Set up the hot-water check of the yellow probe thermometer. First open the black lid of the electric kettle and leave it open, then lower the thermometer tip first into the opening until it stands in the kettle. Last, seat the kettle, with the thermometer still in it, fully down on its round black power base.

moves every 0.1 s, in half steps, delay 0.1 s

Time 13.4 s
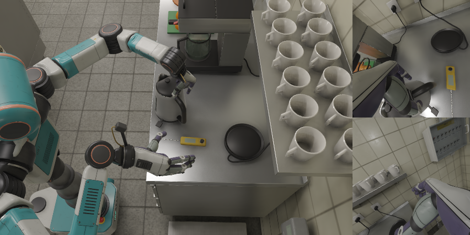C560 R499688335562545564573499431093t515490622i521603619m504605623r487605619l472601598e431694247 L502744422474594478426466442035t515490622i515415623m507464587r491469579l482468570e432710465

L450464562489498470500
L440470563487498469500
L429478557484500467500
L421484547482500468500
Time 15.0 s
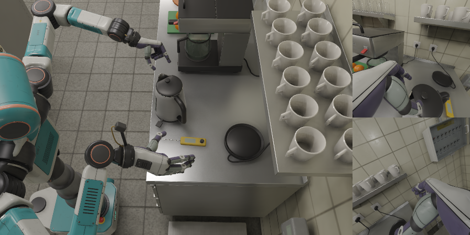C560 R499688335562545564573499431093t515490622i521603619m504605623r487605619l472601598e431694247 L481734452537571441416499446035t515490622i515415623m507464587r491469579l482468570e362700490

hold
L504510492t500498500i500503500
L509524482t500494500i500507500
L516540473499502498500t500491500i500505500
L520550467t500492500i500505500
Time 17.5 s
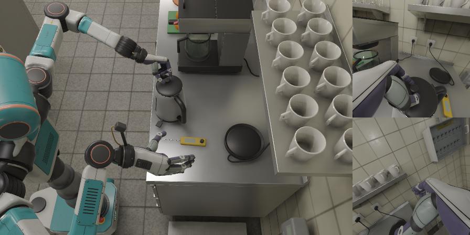C560 R499688335562545564573499431093t515490622i521603619m504605623r487605619l472601598e431694247 L487748442537571440415500447009t515474622i516436622m507464586r491469578l481468570e373704491

Lt501491498i500503500m500501498r500501497l501501498
Lt501486496i501509498m500502496r500501496l502501496
Lm500502496r500501496
Lt501486497i501511498m500502496r500501496l502500496
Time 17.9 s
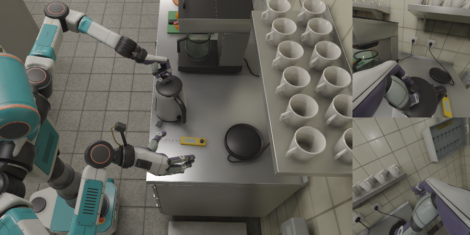C560 R498688335562545564573499431093t515490622i521603619m504605623r487605619l472601598e431694247 L487748442537571440415500447005t515472621i516437622m507465585r491469576l482468568e373704491

L502494499504500501500m500502496r500501496l501501496
L505488496510500505500m500501496r500501496l501501496
L507478491516500509500m500501496r500501496l501501496
L510470486522498514500i501509498m500501496r500501496l501500496
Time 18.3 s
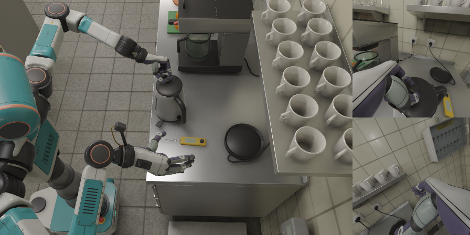C560 R498688335562545564573499431093t515490622i521603619m504605623r487605619l472601598e431694247 L487747442536574443415500447004t515472622i516438622m507467579r492470572l483469563e374704491

L514466480527498516500t502485495i501508498m500501496r500501496
L515466476527500516500m500501496r500501496l500500498
L518468473527500516500m500500497r500500496l500499498
L520472472527500516500
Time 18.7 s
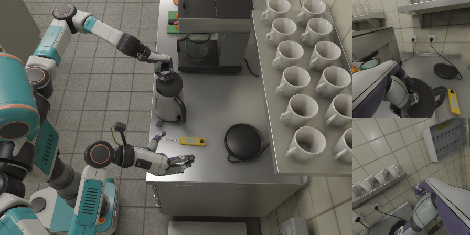C560 R498688335562545564573499431093t515490622i521603619m504605623r487605619l472601598e431694247 L489740439528586457416501446003t514471622i516437622m507468575r492472568l483470559e384706490

L520476472527500516500t503486496i501510498m500500497r500500497
L521478469527500516500
L522482467527500516500
L524486464527500516500t504486496i501509498m500499498r500499498
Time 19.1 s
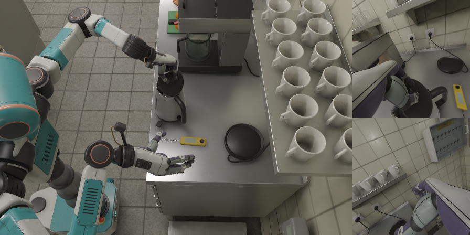C560 R498688335562545564573499431093t515490622i521603619m504605623r487605619l472601598e431694247 L493735432515596478415501447003t514471622i516438622m507469571r492472565l483469557e406708483

L524492464529500517500e583488458
L524496464529500517500
L520498467524500515500
L515500476518500510500
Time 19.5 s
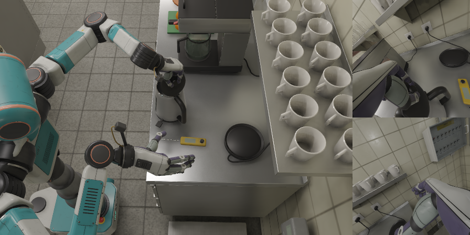C560 R498688335562545564573499431093t515490622i521603619m504605623r487605619l472601598e431694247 L497733426504600496415502447003t516471622i516439622m507468569r492471564l483469556e420706476

L508500487511500507500t501489497i500503499
L504498494505500502500t501493498i499500500m500500502l501500502
Lm500500504r500500501l501500504
L500498500t500492498i500502500m500500505r500500502
